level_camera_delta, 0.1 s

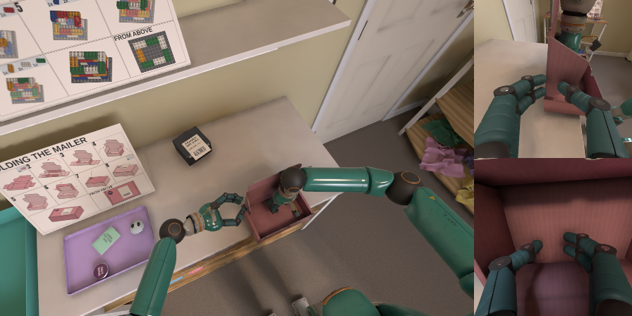R 156 871 288, 0 100 0, -91 0 -41, 32, tips 0 -25 146, 12 24 147, -12 24 147. L 2 767 251, 82 37 44, 47 -1 -88, 16, tips 0 15 145, 12 -18 146, -12 -18 147. Base. Camera 891, -1 87 49, 100 1 0

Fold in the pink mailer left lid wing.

R503516500499500499503t500499501i500503501m500500501 L505501513500500500506t500507502i500500500m500500500 B500500500
